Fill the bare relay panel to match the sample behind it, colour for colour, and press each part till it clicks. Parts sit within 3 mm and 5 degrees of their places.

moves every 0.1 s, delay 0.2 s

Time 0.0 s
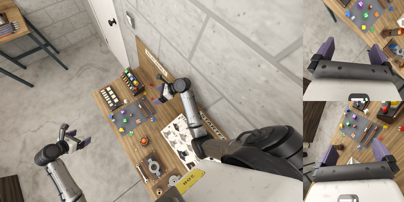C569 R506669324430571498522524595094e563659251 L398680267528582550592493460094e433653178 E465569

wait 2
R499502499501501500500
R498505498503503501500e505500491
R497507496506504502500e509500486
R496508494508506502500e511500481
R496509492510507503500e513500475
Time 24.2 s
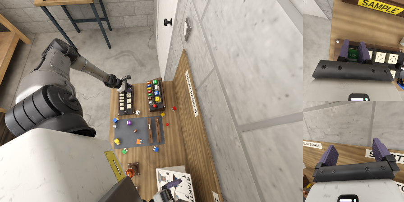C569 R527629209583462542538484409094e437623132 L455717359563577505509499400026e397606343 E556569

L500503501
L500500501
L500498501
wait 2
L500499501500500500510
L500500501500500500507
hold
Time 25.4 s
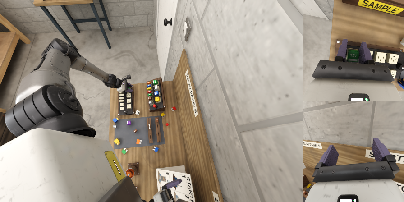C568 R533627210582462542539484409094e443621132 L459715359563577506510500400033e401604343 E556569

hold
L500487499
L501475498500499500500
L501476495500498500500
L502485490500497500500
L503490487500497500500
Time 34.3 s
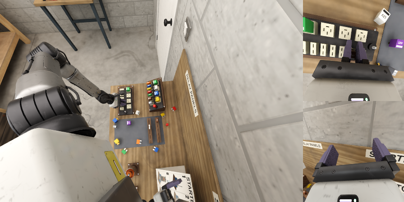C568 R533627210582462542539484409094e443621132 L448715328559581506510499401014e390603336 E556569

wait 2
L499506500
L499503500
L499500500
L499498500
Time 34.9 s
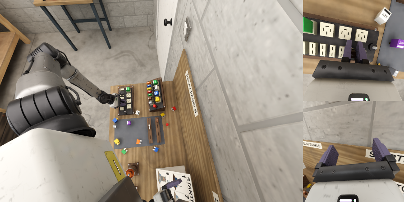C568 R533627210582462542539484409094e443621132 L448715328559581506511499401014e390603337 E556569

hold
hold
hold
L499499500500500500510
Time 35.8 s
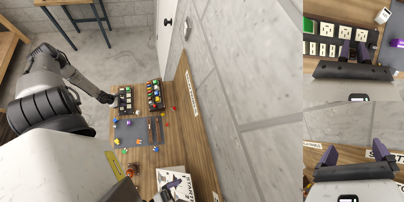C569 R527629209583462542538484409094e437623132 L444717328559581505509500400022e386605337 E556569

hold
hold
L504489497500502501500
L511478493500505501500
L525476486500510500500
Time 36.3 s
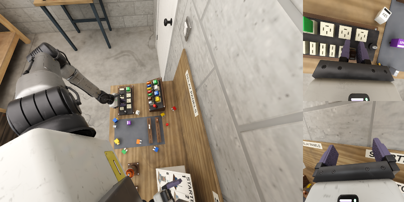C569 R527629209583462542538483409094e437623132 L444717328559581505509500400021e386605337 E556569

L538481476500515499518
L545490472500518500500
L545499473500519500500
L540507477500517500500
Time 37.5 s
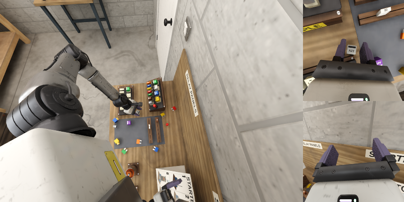C569 R527629209583462542538484409094e437623132 L472716310556581482469500405039e405613343 E556569

L500505500
L500510501
L500511500
L500509500
L500507501
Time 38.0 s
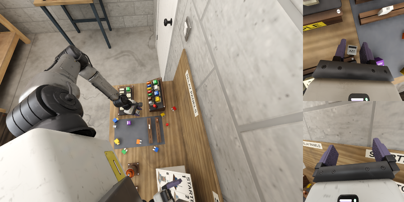C568 R533627210582462542539483409094e443621132 L477717311556581482470500405039e409613342 E556569

L500505500
hold
hold
L500500500500500500480
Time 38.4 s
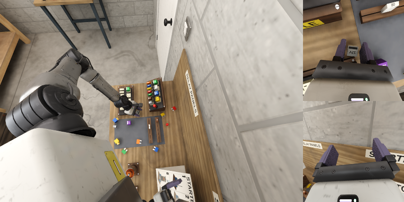C569 R527629209583462542538484409094e437623132 L472721310556581482469500405039e405617341 E556569

hold
L500500500
hold
hold
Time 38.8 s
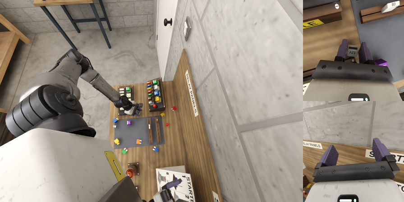C569 R527629209583462542538484409094e437623132 L472722310556581482469500405027e405617341 E556569

hold
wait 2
L499488502498497502500
L498476504496492505500
L495472509491483511500
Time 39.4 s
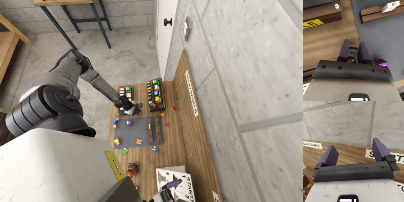C569 R527629209583462542538483409094e437623132 L472721310556581482469500405026e405617341 E556569

L492475511485474516500
L491480513483466520500
L489485515484462522500
L489490515485460522500
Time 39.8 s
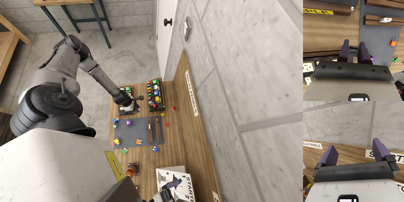C569 R527629209583462542538484409094e437623132 L469709315543589484508478403026e409602350 E556569

L488492515487459522500
L489493515490458522500
L489494515492458522500
L489496515495457522500
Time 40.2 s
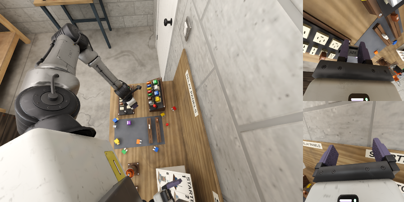C569 R527629209583462542538484409094e437623132 L465705322522597486569474432026e412595354 E556569

L489496516498456522500
L488497515500456521500
L488498515503457520500
L489499516506457520500
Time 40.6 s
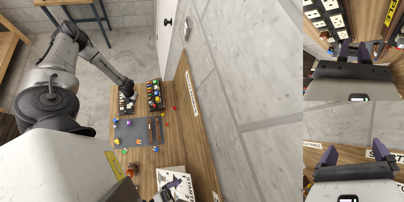C569 R527629209583462542538483409094e437623132 L460703328499599488600500490026e412594354 E556569

L490499516508457520500
L489500516510457520500
L489500515513458520500
L489501515516458519500
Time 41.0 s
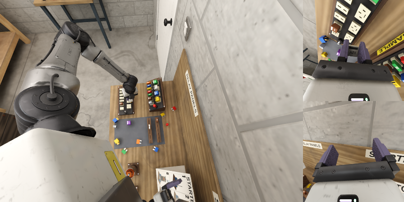C569 R527629209583462542538484409094e437623132 L455703335476597491581525553026e414596354 E556569

L489503515518459518500
L489504515519462518500e514509500
L490505514519466516500e516509500
L493507512518471514500
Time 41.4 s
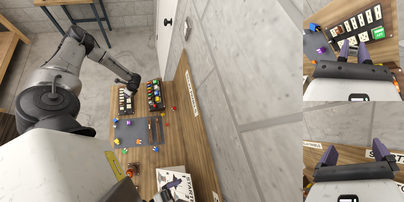C569 R527629209583462542538484409094e437623132 L450704341457590493535524591026e417599354 E556569

L494509509516477511500
L496513506511486507500
L498516503505494503500
L499512501502498501500
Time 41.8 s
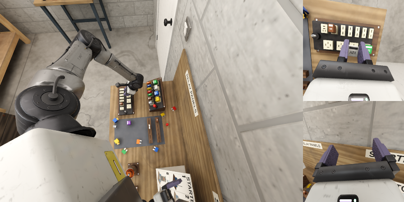C569 R527629209583462542538484409094e437623132 L447708346442582495493501600026e425605353 E556569

L500505500
hold
hold
L500500500
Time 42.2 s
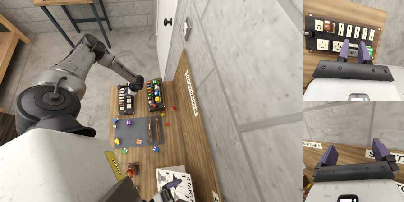C569 R527629209583462542538484409094e437623132 L447711346442581495491499600026e426607352 E556569

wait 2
L500501500
L500502500
L500503500
L500503500
L500504500
L500505500
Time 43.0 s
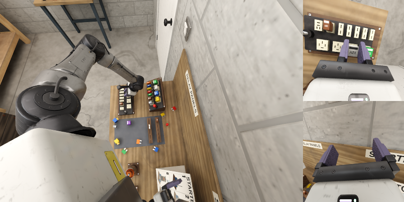C569 R527629209583462542538484409094e437623132 L447712346442581495491499600026e427608352 E556569

hold
hold
hold
L500504500
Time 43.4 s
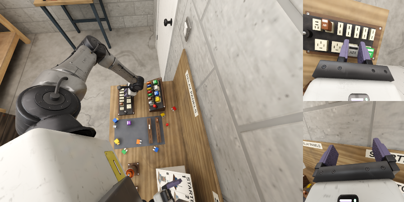C568 R533627210582462542539484409094e443621132 L451711347442581495490499599026e431607352 E556569

L500507500
L500509499
L500510499
L500511499
L500511499
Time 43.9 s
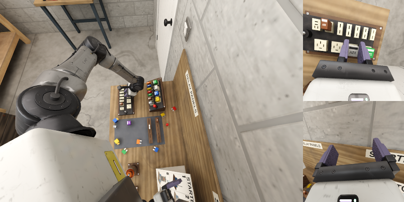C568 R532627211582462542539484409094e443621132 L451712347441581494490500599026e432608351 E556569

L499511499501499499504
hold
hold
hold
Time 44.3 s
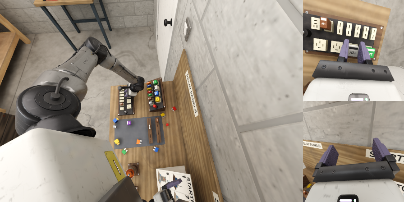C568 R533627211582462542539484409094e443621132 L451713347441581493489500599026e432608351 E556569

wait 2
L498505499
L498503499
L498501499
L498498499
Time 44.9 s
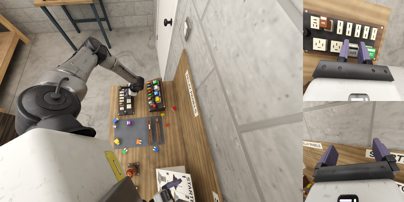C568 R533627210582462542539484409094e443621132 L451713347442581494489500599026e432608351 E556569

hold
hold
hold
L498501499500500496500
L497504499500500493500
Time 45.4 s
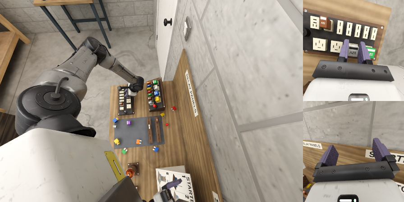C569 R527629209583462542538483409094e437623132 L447715346442582495490499599026e427610351 E556569

L497506499500500494500
L498507499
L498505499
L498503499
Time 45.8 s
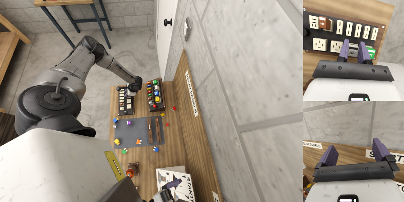C568 R533627211582462542539484409094e443621132 L451714347449586494489500599026e429607351 E556569

L498502499
L498501499
hold
hold
L498500499500500501510
L498500499500500501507
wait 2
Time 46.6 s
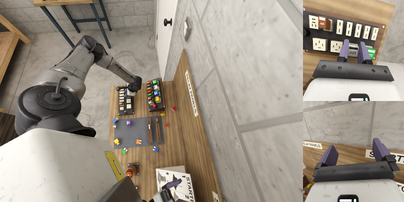C568 R533627210582462542539484409094e443621132 L451714347449586495489500599026e428607351 E556569

hold
hold
hold
hold
